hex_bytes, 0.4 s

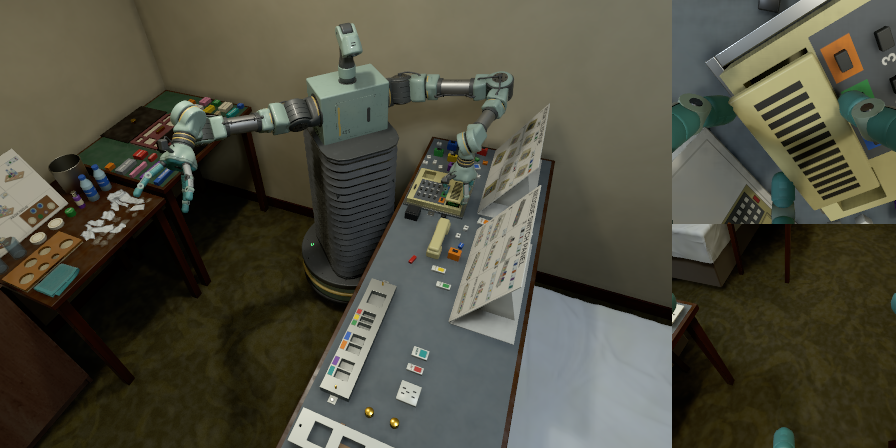R -477 746 844, -14 49 -86, -81 44 38, 142, tips 0 -82 147, 71 41 147, -71 41 147. L 404 1118 1225, 0 100 0, -91 0 42, 72, tips 0 47 146, 36 -22 146, -36 -22 146. Base. Camera 1182, -4 71 70, 100 6 0

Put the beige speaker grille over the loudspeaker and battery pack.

80180380480080080000080080080080080080080080080080B80A8417FB80A7FE9AA800800800800800800800800800800800800
